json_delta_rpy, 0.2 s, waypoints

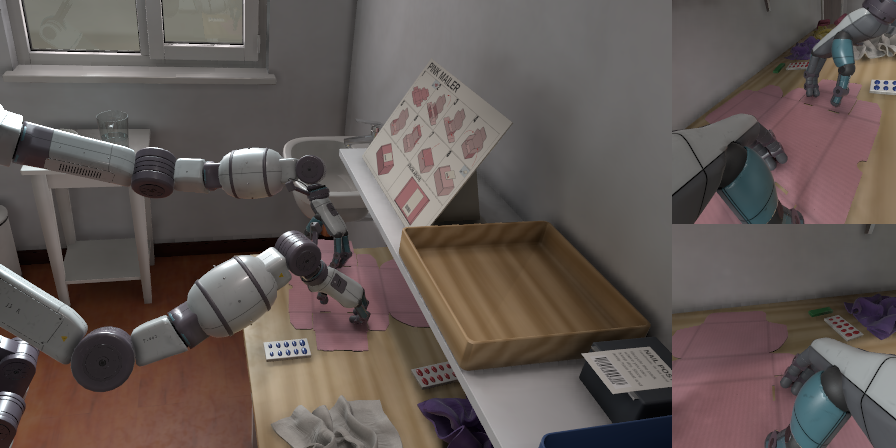R 986 -181 816, 9 46 -88, 84 -51 -18, 65, tips 21 15 153, 30 101 154, 6 101 154. L 977 39 811, -25 -14 -96, -73 68 10, 69, tips 21 -13 153, 30 -103 155, 6 -102 154. Base. Camera 651 -1282 1746, 23 83 -51, 97 -22 8

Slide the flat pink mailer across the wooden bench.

{"right": {"position": {"x": -2.7, "y": 15.2, "z": -6.9}, "rotation": {"roll": 0.4, "pitch": 0.3, "yaw": 1.5}, "thumb": {"thumb_x": 0.2, "thumb_y": -0.1, "thumb_z": 0.0}, "index": {"index_x": 0.0, "index_y": 0.4, "index_z": -0.3}, "middle": {"middle_x": -0.4, "middle_y": 0.7, "middle_z": 0.5}}, "left": {"position": {"x": -10.3, "y": 14.9, "z": -6.9}, "rotation": {"roll": 0.1, "pitch": 0.7, "yaw": 1.5}, "grip": 0.59, "thumb": {"thumb_x": -0.3, "thumb_y": -0.4, "thumb_z": 0.2}, "index": {"index_x": 0.0, "index_y": -0.2, "index_z": 0.0}, "middle": {"middle_x": -0.1, "middle_y": -1.4, "middle_z": 0.5}}, "base": {"forward": 0.0, "left": -0.2, "turn_left": 0.0}}
